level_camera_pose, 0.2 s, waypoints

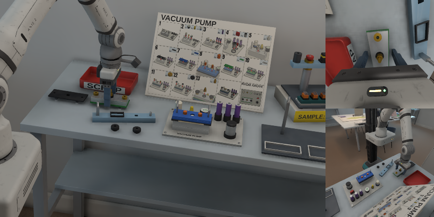R -118 838 1658, 1 100 0, -15 0 -99, 70. Base. Camera 863, 3 46 89, 100 -7 0
R470710664501600500485500401070 B500500500

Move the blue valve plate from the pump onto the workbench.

R470700664500600500485501401069
